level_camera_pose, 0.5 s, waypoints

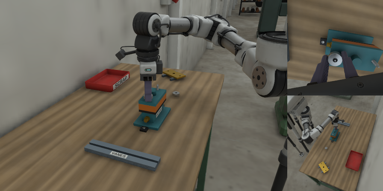R 8 325 677, 0 100 0, -1 0 100, 29. Base. Camera 1316, -1 43 90, 100 2 0
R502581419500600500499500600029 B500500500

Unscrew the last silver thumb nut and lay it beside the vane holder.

R502581419500600500457500590040
